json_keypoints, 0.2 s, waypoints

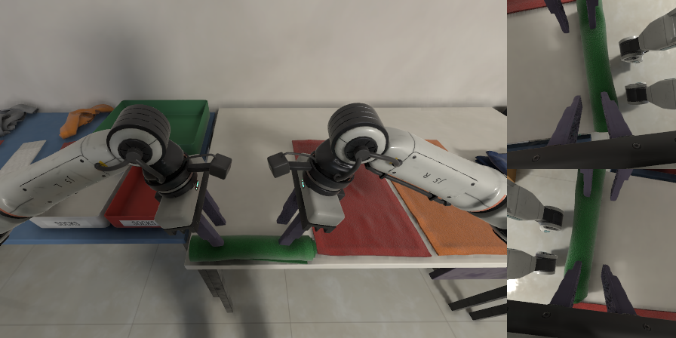R 363 -67 880, 0 24 -97, 100 1 0, 37. L 359 77 881, 0 -25 -97, -100 0 0, 35. Base. Head 0 46. Camera 151 0 1285, 70 0 -72, 0 -100 0
{"right": {"points": [363.0, -95.7, 996.3, 334.2, -66.7, 879.9, 391.0, -66.4, 879.8]}, "left": {"points": [358.5, 106.4, 997.1, 331.1, 76.6, 880.8, 386.4, 76.8, 880.9]}, "base": [0.0, 0.0, 0.000], "head": [0.001, 0.799]}

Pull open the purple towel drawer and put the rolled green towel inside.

{"right": {"points": [362.9, -95.6, 996.2, 334.4, -66.5, 879.8, 391.2, -66.6, 879.7]}, "left": {"points": [359.7, 106.4, 1004.9, 328.5, 77.6, 888.4, 390.8, 77.8, 888.3]}, "base": [-0.2, 0.0, 0.000], "head": [0.001, 0.798]}
